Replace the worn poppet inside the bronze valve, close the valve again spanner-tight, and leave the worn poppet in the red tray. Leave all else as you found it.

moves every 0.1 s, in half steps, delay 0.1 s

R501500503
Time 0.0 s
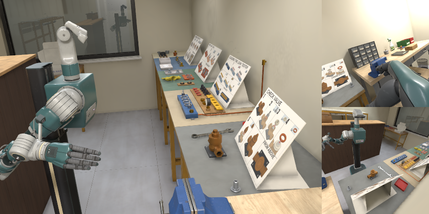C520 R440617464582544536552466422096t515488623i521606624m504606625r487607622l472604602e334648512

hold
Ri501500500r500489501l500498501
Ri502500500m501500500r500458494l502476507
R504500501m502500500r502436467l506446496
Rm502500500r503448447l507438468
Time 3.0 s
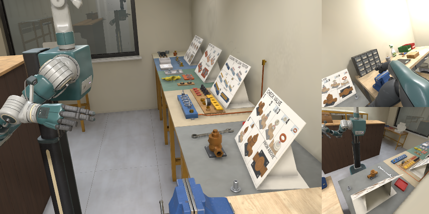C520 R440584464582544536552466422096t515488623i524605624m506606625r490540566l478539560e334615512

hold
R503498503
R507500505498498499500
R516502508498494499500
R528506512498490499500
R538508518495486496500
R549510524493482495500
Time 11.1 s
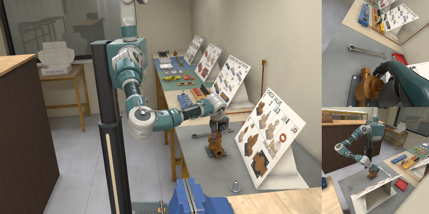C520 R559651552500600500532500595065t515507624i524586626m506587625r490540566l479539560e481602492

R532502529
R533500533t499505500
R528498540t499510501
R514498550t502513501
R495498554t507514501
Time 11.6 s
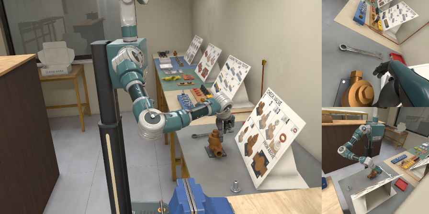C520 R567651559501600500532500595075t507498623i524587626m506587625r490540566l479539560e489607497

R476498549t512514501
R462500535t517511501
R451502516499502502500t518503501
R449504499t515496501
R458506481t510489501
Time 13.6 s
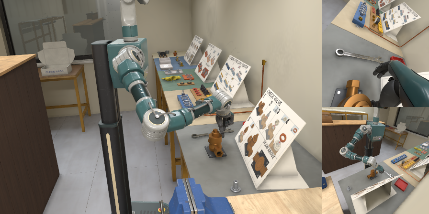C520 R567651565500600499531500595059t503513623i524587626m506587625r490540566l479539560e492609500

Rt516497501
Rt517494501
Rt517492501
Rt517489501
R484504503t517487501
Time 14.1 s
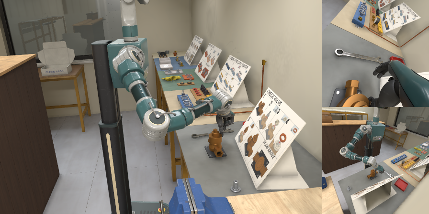C520 R568651565501600499531500595055t510517624i524587626m506587625r490540566l479539560e492609500

R472504513t517485500
R458504517t518483499
R449504507t518480499
R449506488t513477498
R462504471t504478498
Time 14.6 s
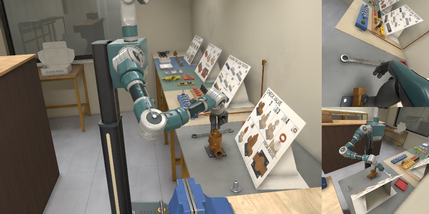C520 R560650568500600499531501595061t530511624i524587626m506587625r490540566l479539560e489609499

R477502464t499485498
R490500464t491499500
R503500467t487509502
R517498470t488512502
R528498476t491510501
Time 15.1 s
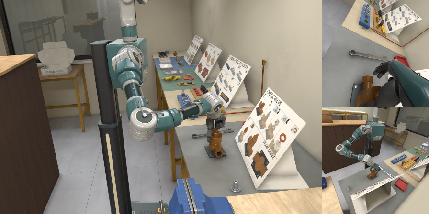C520 R556651558500600500532500595074t524498624i524587626m506587625r490540566l479539560e481605494

R540498489t490510501
R544498508t488512500
R538498529t489514500
R525498543t494517500
R508498550t501515501
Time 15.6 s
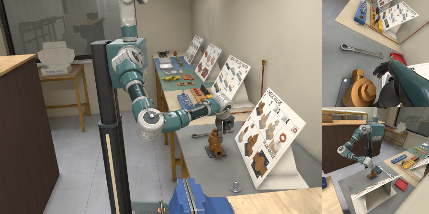C520 R566651557500600500532500595071t507501623i524587626m506587625r490540566l479539560e488607497

R489498547t507513501
R472498543t510509501
R461500531t513503501
R455502513t514497501
R453504496t513491502
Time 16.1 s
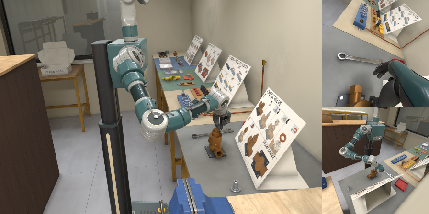C520 R563650568500600500531500595051t509521623i524587626m506587625r490540566l479539560e491609500

R459506479t511486502
R471506464t506482501
R487506455t500480500
R506502455t495481499
R522500463t493486499
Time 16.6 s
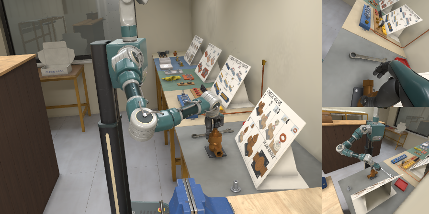C520 R555651560500600500533500595064t527508625i524587626m506587625r490540566l479539560e482605494

R532500476t492492499
R539498493t490498500
R540498508t489503500
R536498524t488507500
R524498539t491511500
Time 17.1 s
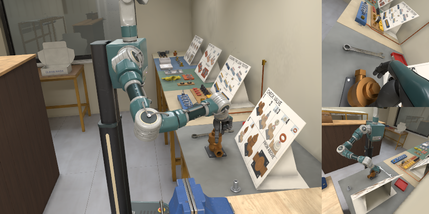C520 R564651556500600500533500595078t516494623i524587626m506587625r490540566l479539560e486606496

R509498550t497512500
R492498550t504511501
R474498544t509508501
R459500530t513505502e483496489
R450504514t515501502
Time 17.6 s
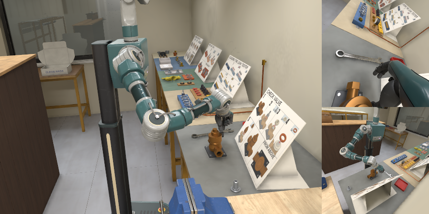C520 R566650567500600500531500595059t503513622i524587626m506587625r490540566l479539560e492609500

R449506494t516494502
R458506474t513487501
R473506463t506484500
R490506458t499483500
R503502456t495486500
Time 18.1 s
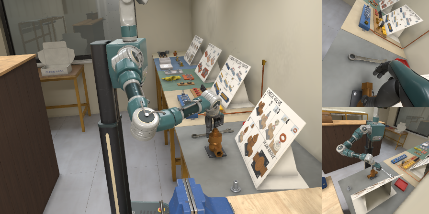C520 R555651563500600499532500595062t526510624i524587626m506587625r490540566l479539560e483605495

R510496455
R509494458t493497500
R504494472t493502500
R499494485t494506500
hold
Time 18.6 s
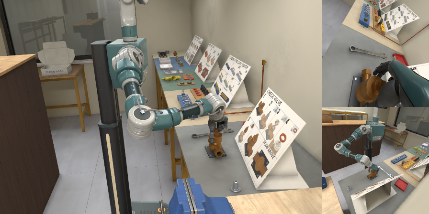C520 R557650552500600500532500595071t517501624i524587626m506587625r490540566l479539560e480602491

hold
Rt500502500
hold
Rt500505500i500496500m500496500
Rt500505500m500495500
Rt500505500i500496500m500495500
Rt500505500i500496500m500495500
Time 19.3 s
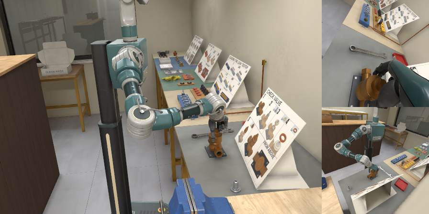C520 R557650552500600500532500595060t515509624i524584626m506584625r490540566l479539560e480601491

R499500502t500505500i500495500m501500500
Rt500499500
Rt500502500i500499500m500498500
Rt500513499i499495499m499492498r500500498l500500498
Rt501523497i499490499m499488498r500500497
Rt502527495i499487498m500487497l501500497
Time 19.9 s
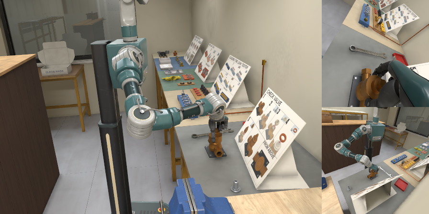C520 R557650552500600500532500595055t515512624i524581626m506582625r490540566l479539559e480601491

Rr500500497
Rt501527495i499486498m500486497r500500497l501501497
hold
Rr500500497l500500498
Rl500500498
R499496502r500501497l500500498
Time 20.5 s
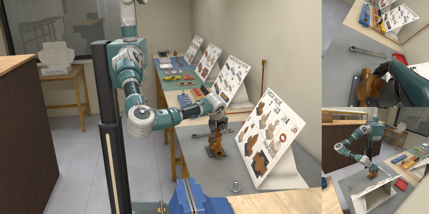C520 R557650552500600500532500595053t515513624i524580625m506581625r490540560l479540554e480601491

R499488502
R499476504r500501498l500501498
R497460503
R495448496
R487444483500496500500r500501499l500501499
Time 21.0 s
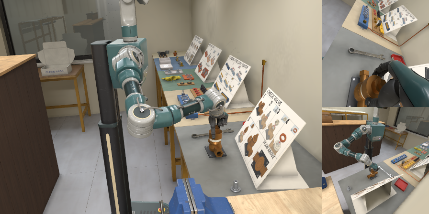C520 R557644552500600500532500595053t515513624i524580625m506581625r490541557l478541552e480600491

R476458466500492500500
R465488445500490500500
R457518431500488500500r499502499
R456532427500488500500
R458542434500488500500
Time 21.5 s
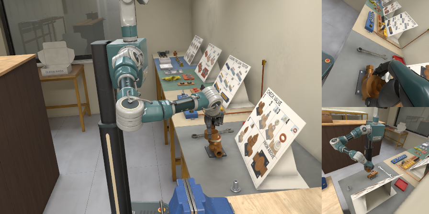C520 R549641538500600500524500597053t515513624i524580625m506581625r490543556l478542551e472590485

R465556445500490500500
R475566459497492501500
R485568477
R491564490
R494552498
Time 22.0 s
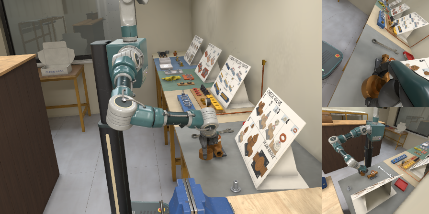C520 R543658526500600500517500598053t515513624i524580625m506581625r490543556l478542551e465588484

R497536501
R499518504
R499508502
hold
hold
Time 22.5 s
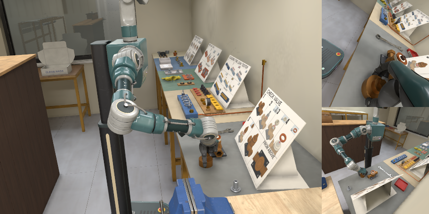C520 R542665526500600500517500598053t515513624i524580625m506581625r490543556l478542551e466593486

R499498502
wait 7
Rt502522497i498489499m500489498
R497500501t501508499i499496499m500496499
Rt500499500i500501500m500501500
Rt500499500m500501500
Rt500498500i500502500m500502500
Rt500498500i500502500m500502500
Rt500494500i500505500m500505500r500499501l500500501
Rt500496500r500498504l500498504
Rm500502500r500499503l500499503
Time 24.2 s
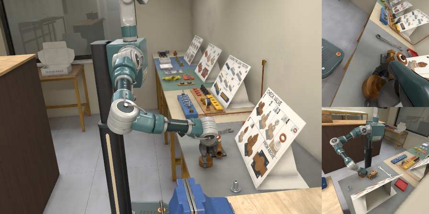C520 R542665526500600500517500598063t515508624i524585625m506587625r490543556l478542551e466593486

Rm500499500r500498506l501498505
Rr500499504l501500503
Rt500501500r500500504l501500503
R499496504r500501503l500500502
R499488504r500500502
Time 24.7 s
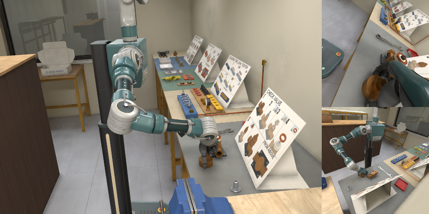C520 R542665526500600500517500598065t515507624i524587625m506587625r490541563l478540557e466593486

R499476502r500500502l500500501
R499458502r500499501l501500501
R499442504r500499501
R505428515
R513424528l500499501
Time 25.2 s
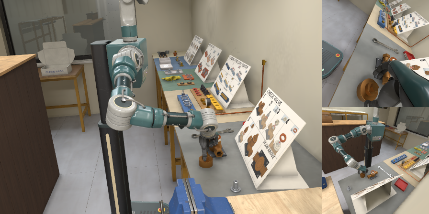C520 R542655526500600499518501598065t515507624i524587625m506587625r490540566l479540559e465588484

R528440553
R540462576502500501500
R547472587
R546476585
R536500571
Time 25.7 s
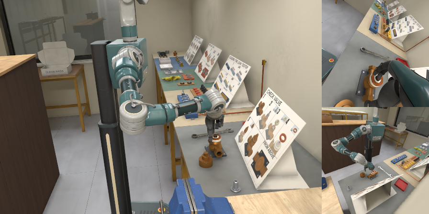C520 R552642543500600500517500598065t515507624i524587625m506587625r490540566l478539560e475595487

R524528551
R511542528501500498500
R503544510
R497534501
R497518501
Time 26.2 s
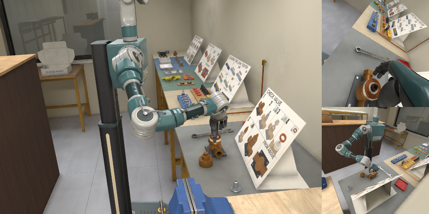C520 R557650552500600500517500598064t515507624i524587625m506587625r490540566l478539560e483604493

R499508502
hold
hold
R497498503
Rt500502500i500497500m500498500
Rt500505500i500495500m500495500
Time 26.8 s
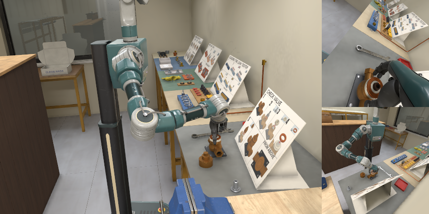C520 R557652552500600500517500598064t515507624i524587625m506587625r490540566l478539560e482604494

Ri500495500
Rt500505500i500495500m500495500
Rt500504500i500495500m500495500
Rt500504500i500495500m500495500
Rt500504500i500495500m500495500
